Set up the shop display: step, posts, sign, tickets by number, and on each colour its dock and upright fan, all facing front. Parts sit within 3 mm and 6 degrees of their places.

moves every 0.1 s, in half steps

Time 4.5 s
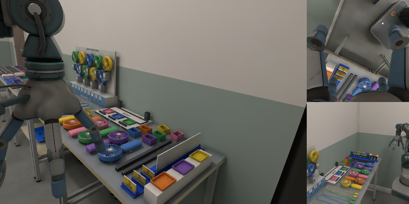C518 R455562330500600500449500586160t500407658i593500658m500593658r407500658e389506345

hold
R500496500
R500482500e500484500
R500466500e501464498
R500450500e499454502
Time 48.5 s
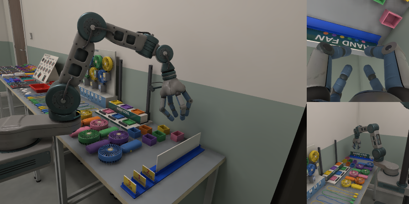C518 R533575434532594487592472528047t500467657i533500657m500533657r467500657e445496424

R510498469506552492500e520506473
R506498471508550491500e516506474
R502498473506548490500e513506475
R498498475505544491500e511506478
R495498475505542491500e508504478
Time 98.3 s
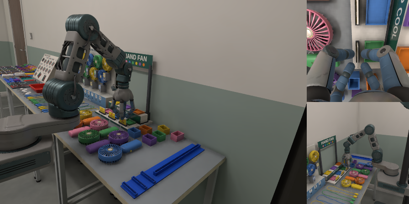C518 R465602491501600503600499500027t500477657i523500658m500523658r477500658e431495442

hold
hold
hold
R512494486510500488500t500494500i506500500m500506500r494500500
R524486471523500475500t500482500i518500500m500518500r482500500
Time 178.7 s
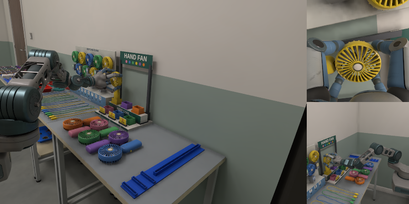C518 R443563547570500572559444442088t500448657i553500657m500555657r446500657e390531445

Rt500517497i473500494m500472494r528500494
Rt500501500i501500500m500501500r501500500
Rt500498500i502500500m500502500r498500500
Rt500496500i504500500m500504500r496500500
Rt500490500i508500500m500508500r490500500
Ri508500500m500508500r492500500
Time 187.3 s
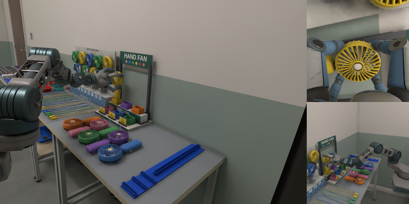C518 R445563548570505571561444444088t500448657i552500657m500554657r446500657e391528445

R494508495501500499500
R487510488507498493500
R488510489
R496508496501500499500
hold
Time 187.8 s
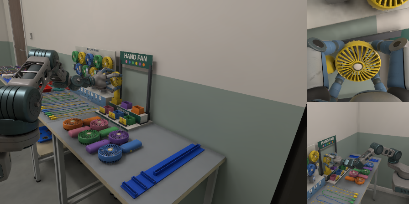C518 R443563547570499572559444442088t500448657i552500657m500554657r446500657e390530445

hold
Rt500526493i461500487m499460487r540500487
Rt500509499i486500498m500486498r514500498
Rt500499500i501500500m500501500r499500500
Rt500497500i503500500m500503500r497500500
Rt500495500i504500500m500504500r495500500
Rt500490500i509500500m500509500r491500500
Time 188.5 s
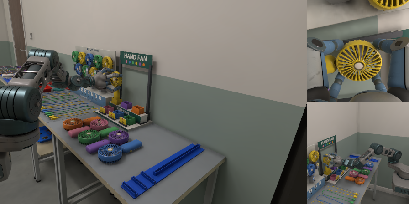C518 R443564547570500572560444443095t500444657i558500657m500558657r443500657e390530445

Ri509500500r494500500
Rt500495501i506500500m500504500
Ri501500500m500499500
Rm500499500
Rm500499500
hold
Ri499500500
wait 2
R497496497503500497500
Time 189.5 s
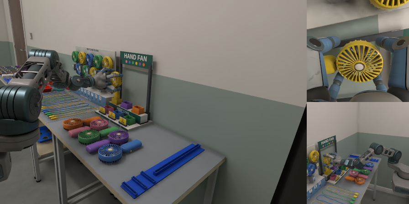C518 R443564547570500572560444442109t500436658i564500657m500564657r437500657e390530445

R496494496504500496500
R496496496
R499498499501500499500
R500500500
hold
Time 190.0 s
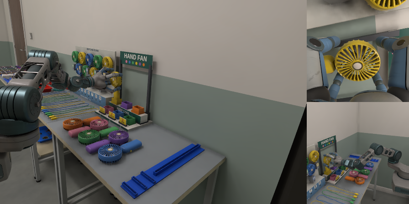C518 R443563546570497572558444441109t500436658i564500657m500564657r437500657e389531445

Rt500504500i495500500m500495500r505500500
hold
Rt500504500i495500500m500495500r505500500
Rt500505500i495500500m500495500r505500500
Rt500505500i495500500m500495500r505500500
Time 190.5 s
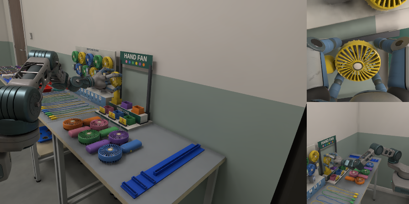C518 R443563546570497572558444441098t500441658i558500657m500558657r442500657e389531445

Rt500505500i495500500m500495500r505500500
Rt500505500i495500500m500495500r501500500
Rt500505499i491500499m500491499r509500499
Rt500518496i471500494m500471494r529500494
Rt500531491i454500484m500454484r547500484
Rt500534489i449500479m500449479r552500479
Rm500449479
Ri450500480
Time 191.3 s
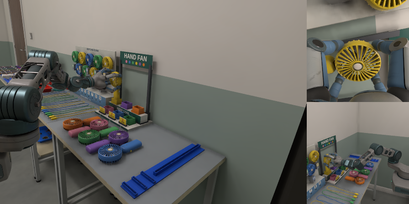C518 R443563546570497572558444441088t500447657i553500657m500554657r447500657e389531445

R506496505496500504500
R513494512492500509500
R518496516489500512500
R515502514488500510500
R503504503496500504500
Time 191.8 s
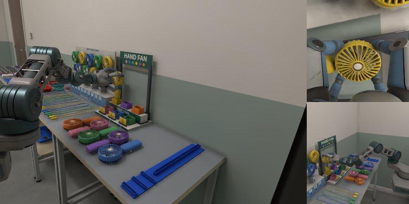C518 R446563549570508571562444445088t500447657i553500657m500554657r447500657e391527445

R491508492504500496500
R485510486508500491500
R485510486508498491500
R491508492e497518494
hold
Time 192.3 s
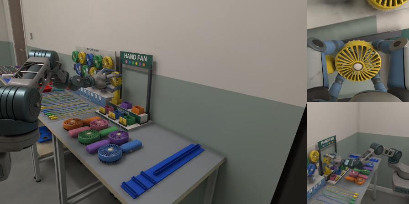C518 R443563547569499572559444442088t500447657i553500657m500554657r447500657e390531445

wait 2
R499506499t500525494i460500487m500460487r540500487
Rt500509499i486500498m500486498r514500498
Rt500499500i501500500m500501500r499500500
Rt500497500i503500500m500503500r497500500
Rt500495500i504500500m500504500r495500500
Rt500490500i508500500m500508500r491500500
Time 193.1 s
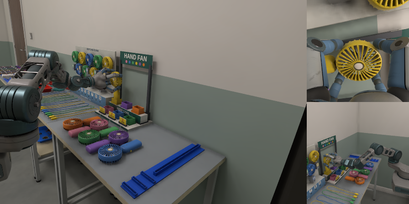C518 R443564547569500572559444443095t500444657i558500657m500558657r443500657e390531444

Rt500493500i508500500m500508500r493500500
Ri505500500m500505500
Ri501500500m500501500
Rt500500501
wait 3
R479498478
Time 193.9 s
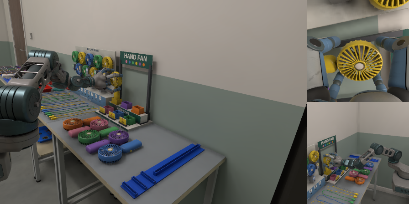C518 R443564547569500572560444443109t500437658i564500657m500564658r437500657e390531444

R462498456
R458502431492500506500
R474510413481502512500
R505522398467500521500
R532532393456500530500
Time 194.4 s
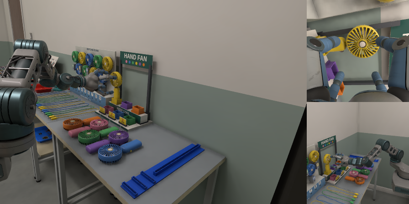C518 R436567528568515571564442451108t500437658i564500657m500564658r437500657e387519429

R547538388450498533500
R546540389449496534500
R546540389447494536500
R547538391449492537500
R547538391449492537500
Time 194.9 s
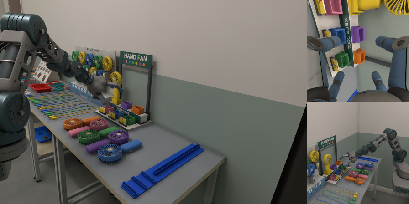C518 R448579499554563556583448479108t500437658i564500657m500564658r437500657e400501404

R547538391449490537500
R547540391450490539500e547500462
R550540391452490540500
R550540391453488541500
R549542395455488540500
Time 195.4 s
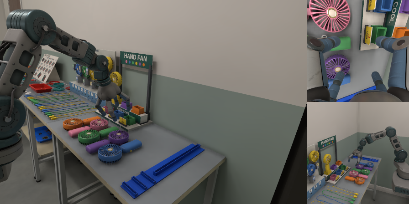C518 R460590469523594524597475505108t500437658i564500657m500564658r437500657e413500395

R543546404459490535500
R535548421466492531500
R524550451479494519500
R511546480492498509500
R503528494497500503500
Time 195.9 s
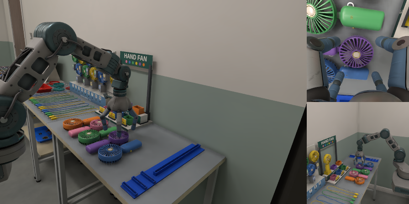C518 R467603451501600501599499514108t500437658i564500657m500564658r437500657e425507400

hold
R500500500
hold
hold
hold
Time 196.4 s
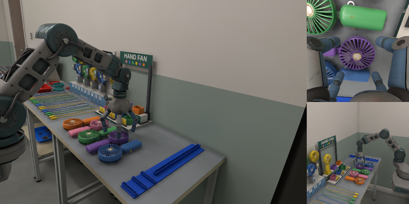C518 R467604451500600500599500514108t500437658i564500657m500564658r437500657e426507401

R501516499
R500532497500502500500
R500538497
R499532499
R499526499
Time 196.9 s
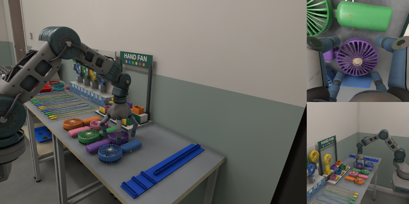C518 R467611451500600500599500513108t500437658i564500657m500564658r437500657e427510402

R500522500
R500514500
hold
hold
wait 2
Rt500504500i495500500m500495500r505500500
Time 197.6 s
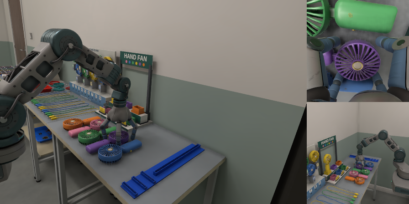C518 R467614451500600500599500513108t500437658i564500657m500564658r437500657e428511403

hold
Rt500504500i495500500m500495500r505500500
Rt500505500i495500500m500495500r505500500
Ri495500500m500495500r505500500
Rt500505500i495500500m500495500r505500500
Rt500505500i495500500m500495500r505500500
Rt500501500i498500500m500499500r502500500
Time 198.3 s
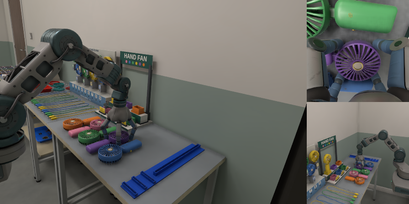C518 R467614451500600500599500513090t500445658i555500657m500555658r445500658e428511403

Rt500513497i479500496m500479496r521500496
Rt500526493i460500488m500460488r540500488
Rt500535488i448500479m500448479r552500479
Rt500534489
R500494500
R500468500t500533490e494494489
R499438504503500497500e482480478
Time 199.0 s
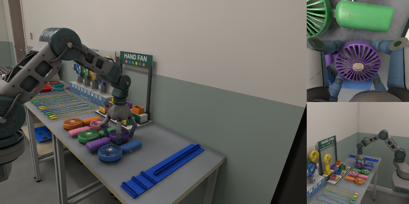C518 R467610451500600501599500513088t500447657i554500657m500554657r447500657e427510402

R495410517514500485500e460460460
R491396533527500474500
R487386546537500463500
R488386551541500459500
R488388557544500456500
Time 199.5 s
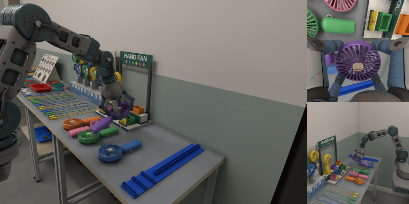C518 R465581462529591529594467508088t500447657i554500657m500554657r447500657e412498388

R488392560545500457500
R487400570547500456500
R486410580546500453500
R485424590548500452500
R485436598548500452500
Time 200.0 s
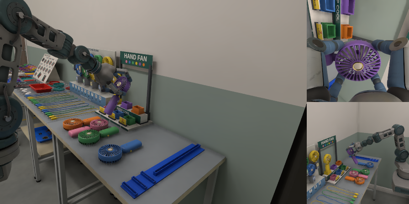C518 R463556484560551561572432485088t500447657i554500657m500554657r447500657e402494382

R485448607546500453500e487532584
R483458615544500456500
R480474621538498462500
R483490627530498471500
R497512618519500480500
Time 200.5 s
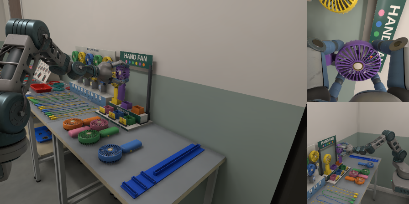C518 R459547515569506572548421461088t500447657i554500657m500554657r447500657e399505410

R509526599514500485500
R519532567
R524532539
R518520516
R509510505
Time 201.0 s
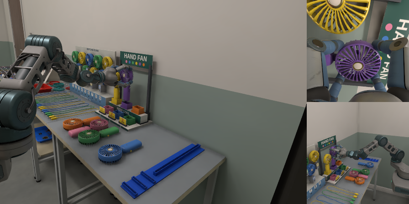C518 R463552528570500572544421457088t500447657i554500657m500554657r447500657e401516427

hold
hold
R506512503499502501500
R509522505496502504500
R509528508495500506500
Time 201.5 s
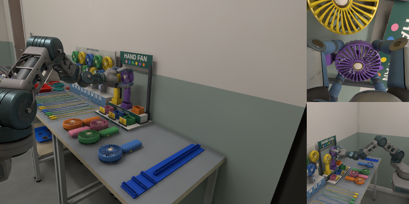C518 R464556529570503571545421458088t500447657i554500657m500554657r447500657e401517428

R507528507495500506500
R509532508493500507500
R509534508495500506500
R501528499499500501500
R491518492504500496500
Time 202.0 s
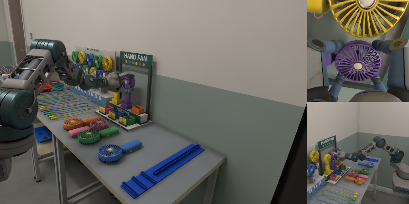C518 R465563530570507571548421461088t500447657i554500657m500554657r447500657e403520431

R487510485507500493500
R485510484508500491500
hold
R496508496
hold
hold
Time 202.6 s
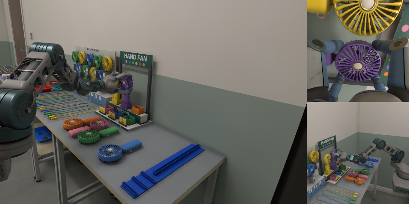C518 R463563528570499571543421457088t500447657i554500657m500554657r447500657e401523432

hold
Rt500519496i470501492m500470492r530501492
Rt500502500i497500500m500497500r503500500
Rt500498500i502500500m500502500r498500500
Rt500496500i504500500m500504500r496500500
R500506500t500491500i508500500m500508500r491500500
Ri508500500m500507500
hold
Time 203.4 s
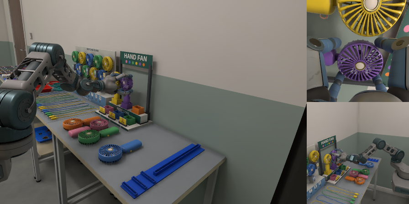C518 R463565528570500571544421457105t500438657i562500657m500562658r439500657e401523432

Ri502500500m500502500r498500500
hold
Ri499500500m500499500
Rt500500501
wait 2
R479498478
R456498456499500501500
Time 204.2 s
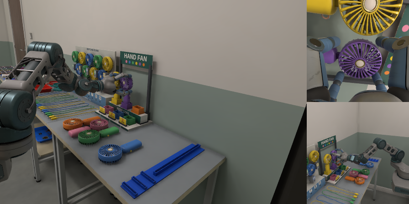C518 R460564525570501571544421458108t500437658i564500657m500564657r437500657e400522431

R437502438492500509500e464468447
R427514435481500518500
R424526435467500529500
R423538442455500540500
R424544443449500546500
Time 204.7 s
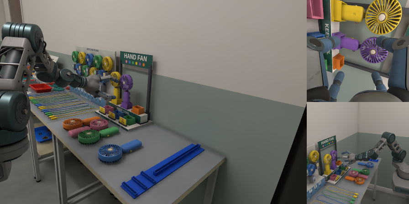C518 R440571508565535567563425478108t500437658i564500657m500563657r437500657e392508414

R423546445448500547500
R420546445446498549500
R422546446446498549500
R425546446448498550500
R423548447448498550500
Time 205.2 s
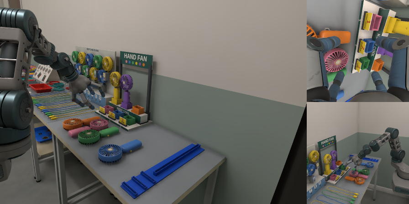C518 R420585493538584539589456508108t500437658i564500657m500563657r437500657e394499405

R423548447448498550500
R426548447449498548500
R433550451453496544500
R446552458462496538500e521528539
R467552474475498523500e517528535
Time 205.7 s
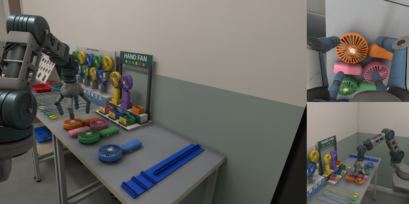C518 R402599480503600503598496520108t500437658i564500657m500563657r437500657e398502412

R485548489489500512500e511522527
R494530497e505512515
R500512497
R500502497499500501500
R500500500
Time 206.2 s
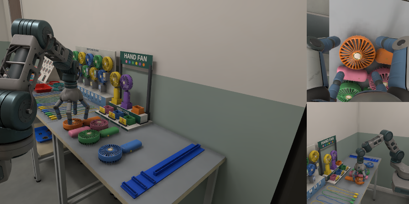C518 R401604479500600500598500519108t500437658i564500657m500563657r437500657e400505415

hold
R500502500e500490506
R499516499
R497532500
R499536499
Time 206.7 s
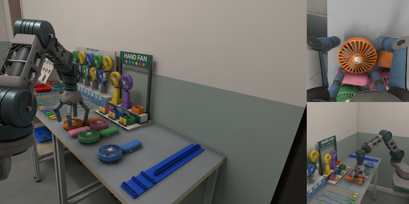C518 R400609479500600499598500520108t500437658i564500657m500563657r437500657e400505418

R500530500
R500526500
R500522500
R500512500
hold
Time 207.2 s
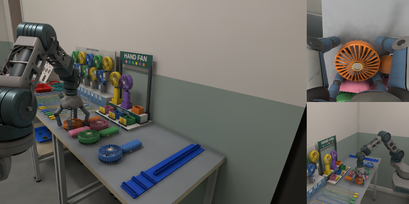C518 R400614479500600500598500520108t500437658i564500657m500563657r437500657e400507420

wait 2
Rt500504500i494500500m500495500r505500500
hold
Rt500504500i494500500m500495500r505500500
Rt500505500i495500500m500495500r505500500
Ri495500500m500495500r505500500
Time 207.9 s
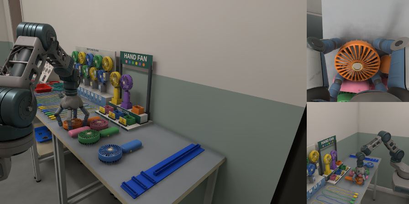C518 R400614479500600500598500519095t500443658i556500657m500557658r443500657e400507420

Rt500505500i495500500m500495500r505500500
Rt500505500i495500500m500495500r501500500
Rt500506499i491500499m500491499r509500499
Rt500519496i471500494m500471494r530500494
Rt500531491i454500484m500453484r548500484
Rt500534489i449500479m500448479r552500479
hold
R501484499500498500500
R501454499
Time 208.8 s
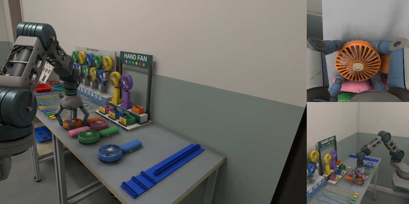C518 R400613479500600500598500520088t500447657i553500657m500554658r446500657e400506420

R511434502505486494500
R529434510512464487500
R542446514515448478500
R547454514516442474500
R550460514515440470500
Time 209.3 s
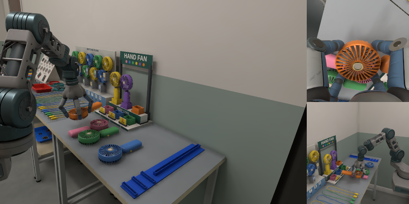C518 R409598482511599512585484551088t500447657i553500657m500554658r446500657e399500410

R550460514512440467500
R551462515509442464500
R550462514507442463500
R550462514504444460500
R551462515503446456500
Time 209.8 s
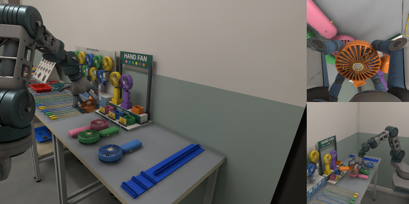C518 R423587486530590531537458583088t500447657i553500657m500554658r446500657e398496403

R550462517501446455500
R549462515498448455500
R549462515496450452500
R550462517495454449500
R551462515494456448500
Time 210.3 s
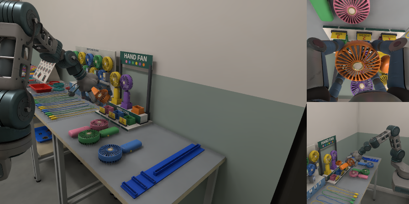C518 R437577491547574548477458587087t500447657i553500657m500554658r446500657e398495398

R551464512491458445500
R551462515490460444500
R550464517488464442500
R551464515487466441500e504510504
R550464514485468440500e506514505
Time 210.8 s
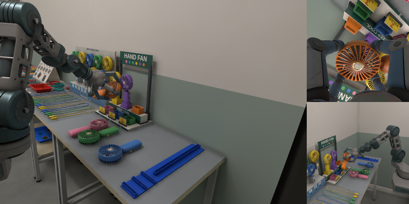C518 R451567496560551561432492573087t500447657i553500657m500554658r446500657e399495398

R550462514485472440500
R550464517484476438500
R552464518482480437500
R551462515482482437500
R551464515481486436500
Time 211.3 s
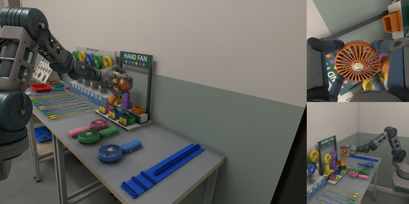C518 R465556500568525569428544554087t500447657i553500657m500554658r446500657e403498403

R553464517481488436500i450501479r551501479
R553472522482492440500i450501479r551501479
R556486525484496447500i450501479r551501479
R551504531489498462500i450501479r551501479
R539518531495500482500i450501479r551501479
